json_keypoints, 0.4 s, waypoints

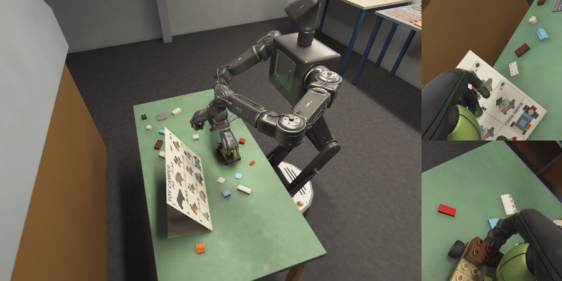R 376 81 797, 2 3 -100, -13 99 3, 25, tips 16 27 124, 23 67 125, 7 67 125, -10 43 55, -22 42 51. L 516 74 1010, 0 0 -100, -87 50 0, 40, tips 15 -9 115, 15 -85 117, 7 -44 74, -10 -40 66, -21 -39 60. Base. Camera 696 921 1773, -17 -70 -69, -96 29 -5
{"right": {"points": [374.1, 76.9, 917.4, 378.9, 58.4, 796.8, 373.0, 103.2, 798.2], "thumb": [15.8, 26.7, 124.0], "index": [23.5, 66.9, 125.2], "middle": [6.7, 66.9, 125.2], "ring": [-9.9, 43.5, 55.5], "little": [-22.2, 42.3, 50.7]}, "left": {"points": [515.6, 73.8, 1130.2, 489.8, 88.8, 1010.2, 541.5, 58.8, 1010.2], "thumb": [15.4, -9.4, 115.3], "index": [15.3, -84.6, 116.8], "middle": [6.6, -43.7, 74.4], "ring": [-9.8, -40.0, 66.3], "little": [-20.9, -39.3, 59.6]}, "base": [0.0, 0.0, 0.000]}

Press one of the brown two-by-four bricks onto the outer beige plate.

{"right": {"points": [374.6, 72.4, 913.5, 378.1, 59.3, 793.3, 374.2, 89.7, 793.7], "thumb": [18.8, 59.8, 111.0], "index": [21.9, 49.1, 119.4], "middle": [5.6, 49.4, 118.4], "ring": [-9.9, 43.7, 55.4], "little": [-21.6, 41.4, 51.5]}, "left": {"points": [517.6, 74.2, 1129.3, 491.5, 89.2, 1009.3, 543.5, 59.0, 1009.3], "thumb": [15.5, -9.2, 115.3], "index": [15.3, -84.5, 116.7], "middle": [6.7, -43.9, 73.6], "ring": [-9.8, -39.9, 66.0], "little": [-21.5, -39.3, 58.9]}, "base": [-0.2, -0.4, 0.000]}
